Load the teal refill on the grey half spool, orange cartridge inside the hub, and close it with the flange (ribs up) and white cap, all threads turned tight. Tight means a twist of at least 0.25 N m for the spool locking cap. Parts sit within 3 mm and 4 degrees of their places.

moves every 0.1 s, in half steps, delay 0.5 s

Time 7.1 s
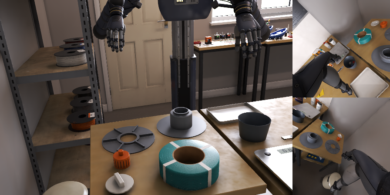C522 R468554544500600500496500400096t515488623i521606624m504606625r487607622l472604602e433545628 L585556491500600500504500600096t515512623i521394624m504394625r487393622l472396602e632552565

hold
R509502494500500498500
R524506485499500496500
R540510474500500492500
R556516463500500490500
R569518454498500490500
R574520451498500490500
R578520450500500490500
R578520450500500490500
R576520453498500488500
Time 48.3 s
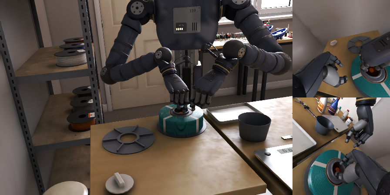C522 R527606484501600495539495408019t516524625i515572626m506545562r490543556l478542551e451587548 L539595461485597519577500564020t515478625i515429626m506456575r490460566l479461560e629575507

R500500500500502500500t500495500i500503500
R485500499502512498500t500491500i500506500 L489504496
R465500497503526495500i500506500 L472510493
R438500494503536493500 L453518489
R417500494503540493500 L438524486
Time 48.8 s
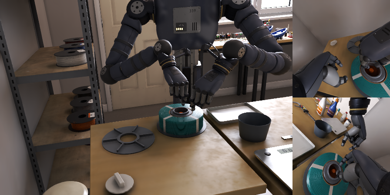C522 R527600485501600495539495408008t515531624i515565625m507544574r490540566l479539559e452586544 L539595461484597518577500564020t515478625i515429626m506456575r490460566l479461560e629575507

R403500492503542493500 L429526483
R396500492502544491500 L423528482
R395502492502548489500e457482549 L423530480
R395504492500550490500 L421530481
R395512492500548492500 L421530481
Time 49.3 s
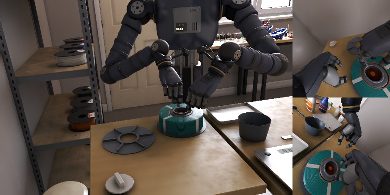C522 R520600484503600496523495403020t515523624i515571625m507544574r490540566l479539560e450586548 L534597459484597519577500563020t515478625i515429626m506456575r490460566l479461560e624576506

R399524493500548492500 L421532481
R405536494498548492500 L425530480
R413544494497548493500 L428528483
R426546496497546493500 L436524484e439476491
R442542497495542493500 L446520486e451470487
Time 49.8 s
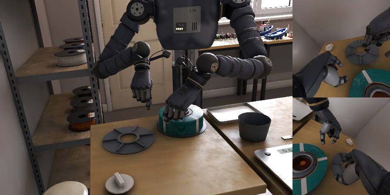C522 R493600481510599495481497402021t515522624i515571625m507544574r490540566l479539560e439583561 L514605454485597519577500563020t515478625i515429626m506456575r490460566l479461560e606576502

R457534498495540495500 L459516488e463472487
R469524498495536495500 L470512492e472478491
R484514499497524496500 L485506495
hold
hold
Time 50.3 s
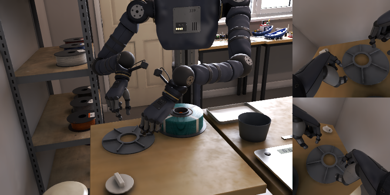C522 R469610479515598488441499419021t515522624i515571625m507544574r490540566l479539560e436583573 L494613449485597519577500563020t515478625i515429626m506456575r490460566l479461560e586572499

R500500500
R500500500
hold
hold
R500514502t501505500i500495500 L500514502t500493500i500507500e501496496
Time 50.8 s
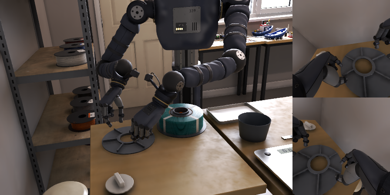C522 R461615479515597481422500437021t515522624i515571625m507544574r490540566l479539560e441586576 L487615447485597519577500563020t515478625i515429626m506456575r490460566l479461560e580567497

R500528502 L500528502e499494496
R500530500i500495500 L500530500t500493500i500507500e497494496
R500524500t500503500i500495500 L498524500t500495500i501507500e498496498
R500520500t500503500i500495500 L500518500t500495500i501507500e498498498
R500514500t499503500i500495500 L500514502t500495500i501507500e500498498
R500508500t499504500i500495500 Lt500495500i501507500
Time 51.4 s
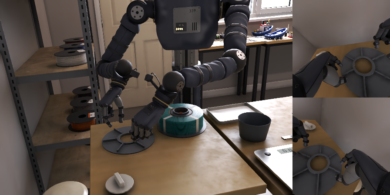C522 R461616479515597481423500437019t515523624i515570625m507544574r490540566l479539560e441586577 L487616447485597519577500563018t515476625i515430626m506456575r490460566l479461560e580567497

Rt500504500i501495500 Lt500494499i501507499
Rt500504500i501495500 Lt500494499i500505499
Rt500504500i501495500 L500504498t500495500i500502499
Rt499505500i500494500 Lt500495498i501508497r500500499
Rt500506500i500500499 Lt501484494i503519493m500500497r500500497l500500498
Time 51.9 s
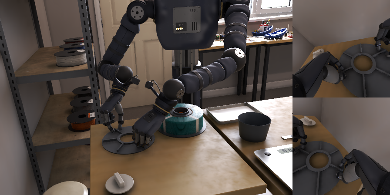C522 R461622479515597481423500437009t515529624i515562626m507544574r490540566l479539560e442587578 L487622447484597518577500563003t515467625i516442626m506456575r490460566l479461560e580565497

Rt500506500 Lt502475488i505528487
Rt500506500i500501499 Lt503473487i506529485m500500497r500500497l501500497
Rt500507499 Lt503473487i506529485m500500497r500500497
Rt499503499 Lm500500497r500500497l501499497
Rt500511496i502489496m500500498r500500498l500500499 Lm500500497r500500497
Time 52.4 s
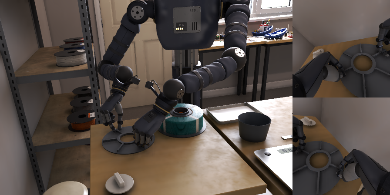C522 R461622479515597481423500437002t516533625i516556626m507544574r490540566l479539560e442587578 L487622448484597518577500564000t515462625i516446626m506456575r490460566l479461560e580565497

Rt502521491i504479491m500500497r500500497l501500497 Lm500500497r500500497l500500498
Rt502526487i505475487m500500497r500500497 Lm500500497r500499497l500500498
Ri505475487m500500497r500500497l501501497
R500502500t502525488m500500497r500500497 Lm500500497r499499498l500499498
R500496500m500500497r500500497l500500498 L500496500
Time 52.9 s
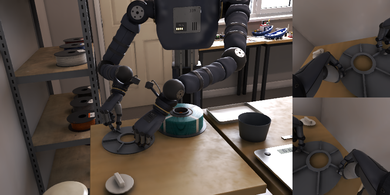C522 R461622479515597481423500437000t516539625i516558626m507544574r490540566l479539560e442587578 L487622448484597518577500564000t516461624i516448626m506456569r490460561l479461556e580565497

R500486500502498500500m500500497r500500497l500500498 L500486500e508488488
R497474496500494500500t501518492i503482492m500500497l500501498 L502474502500496500500t502476489i505526487m500499499r500499499l500499499e517480480
R495464497500492500500t501510496i502490496m500500497r500501497l500501498 L507464503500492500500t501479492i504522490m500499499e526476477
R495456495500486500500m500500497l500501498e470476492 L512458510500486500500t502476490i505525488r500498499e536478477
R497452494500482500500t500511496m500500497r500501498l500501498e465472488 L517450513502482500500t502474488i505528486e543482479
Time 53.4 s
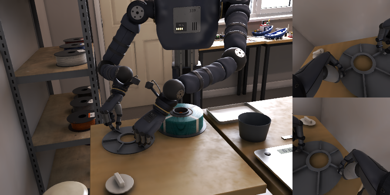C522 R461622479515597481423500437000t516541623i516555625m507544570r490540562l479540556e442587578 L487622447484597518577500564000t516461624i516448626m506456565r490459558l479460553e580565497

R505446495500478500500m500501498r500501499 L528446517502480500500t503472487i506529485
R514444499500476500500 L537444523500478500500
R529446503500476500500i501489496r499501499 L553448531500476500500
R544454506500476500500 L566456538502474500500
R553470510500474500500 L575470542502474500500
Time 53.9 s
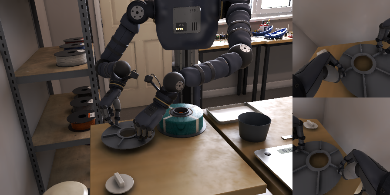C522 R461616478516597483427500432000t516541624i517556625m507544565r490541558l478541552e438584577 L488616448484597517573500568000t516462624i517448626m506455563r490458556l478458551e586561492

R557482511500472500500t501511496r500501499 L580482544502474500500e571526521
R561492511500472498500t501512495i502487495 L580492546500474500500e570528525
R563496510500474498500t502515494i503485494 L580500546500474500500
R563502510500474500500t501518493i503482493 L578502546502474500500
R565502510500474500500t502521491i504480491 L578502546502474500500
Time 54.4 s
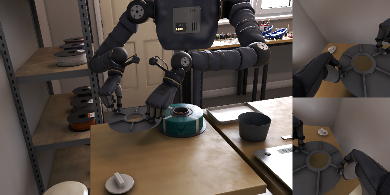C522 R466602478519597487443500418000t516541624i516556625m507545563r490542556l478541551e432579573 L500602455480597514557500582000t516462624i516448626m506455563r490457556l478458551e602561490

R565502510500474500500t502523490i504478489 L576504546502476498500
R565504510500474500500t502521491i504479490 L574506547502476498500
R560504507500476498500t502523490i504478490 L570506544500476500500
R556506505500476498500t502521491i503480491 L561506541500478500500e545506530
R547506503500478500500t501518492i502482492m500500499l500501500 L550506535502480500500
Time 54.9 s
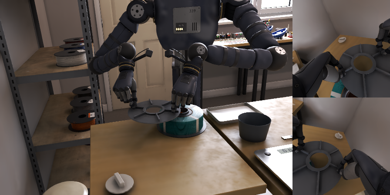C522 R482600481522597492465500406000t516541624i516555625m507545563r490543556l478541551e434580569 L521599467477597508535501594000t516462624i516448626m506455563r490457556l478458551e620567497

R539506503500480500500t501515494i502484493 L541506531502480500500
R529506503500486500500t501510497i502489496 L531506525502486498500t501475489i505526487
R521502502500492500500 L521504516500492498500t500483494i503518493
R511500502500496500500t501511496 L512502508t500487496i503514495
hold
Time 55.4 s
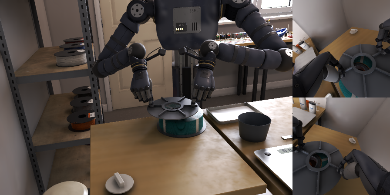C522 R499601484524597497487500401000t516541624i517555625m507545563r490543556l478541551e438583565 L540601479475597503513501599000t516462624i516448626m506455563r490457556l478458551e634571506

Lt500483493i501516493
R500500500 Lt500479492i501519492
Lt500476490i502521490
Lt500483494i502512495
Lt500485494i502512495
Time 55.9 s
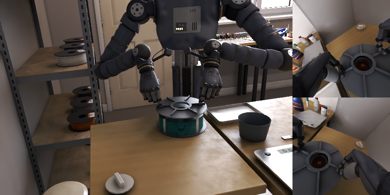C522 R506602484523597500499500400000t516540624i516555625m507545562r490543556l478542551e441585562 L547602484476597500501500600000t516463625i519448626m506455563r490457556l478458551e639572510

Lt500486495i502514495
hold
hold
hold
R498504500498500498500 L500504500498500500500
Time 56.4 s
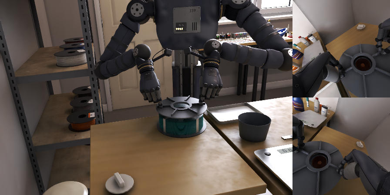C522 R506602485524597500499500400000t516540624i516555625m507545562r490543556l478542551e441585562 L547602484476597500501500600000t515462624i517448626m506455563r490457556l478458551e639572510

R498508500496500499500 L498508500496500501500
R498510500496500501500 L498512502
R498510500 L500510502
R500510500 L502510500
R500510500 L502510500
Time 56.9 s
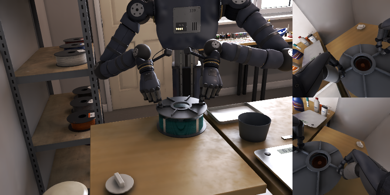C522 R507602484524597500499500400000t516540624i516555625m507545562r490543556l478542551e441585562 L547602484476597500501500600000t515462624i516448626m506455563r490457556l478458551e639572510

R500510500 L500510500
R500508500 L500508500
R500508500 L500508500
R500506500 L500508500
R500506500 L500506500
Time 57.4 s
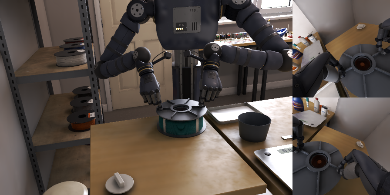C522 R506605484524597498499498400000t516540624i516555625m507545562r490543556l478542551e441585564 L547605484475597499501502600000t515462624i516448626m506455563r490457556l478458551e639573512

R500504502 L500504502
R500504502 Lt501484494i503515494
Rt502514495i503486494 Lt501481493i503518493
Rt502516494i503483493 Lt502479491i504521491
Rt502519492i503481491 Lt501477490i502524489
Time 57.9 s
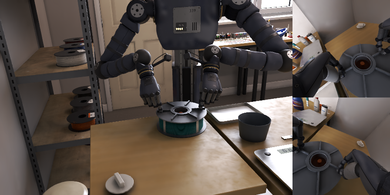C522 R506607484524597498499498400000t516540624i516555625m507545562r490543556l478542551e441585565 L547607484475597499501502600000t515462624i516448626m506455563r490457556l478458551e639574513

R500500500t502522490i503478489 L500500500t501474488i503526487
hold
Ri504479490
hold
Rt502518492i503482492 Lt502478491i504522490
Rt501508497i501492497 Lt500491497i501510497
Rt500499500i500501500 Lt500501500i501500500
Rt500498500i500502500 Lt500502500i501499500
